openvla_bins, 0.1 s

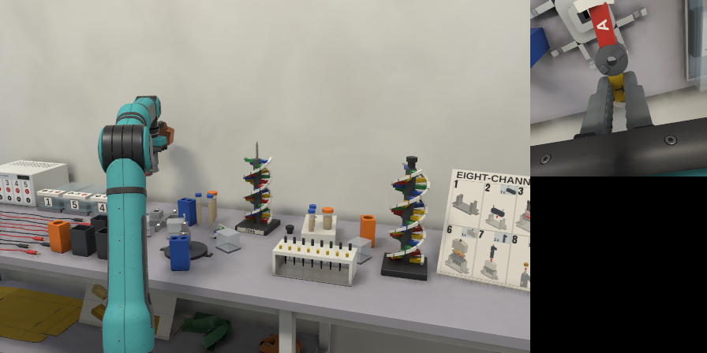R -410 -28 1739, 0 95 31, -93 -11 34, 13. Base. Camera 590, -1 -97 -25

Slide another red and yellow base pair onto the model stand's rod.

145 117 118 128 103 120 0 128 128 128
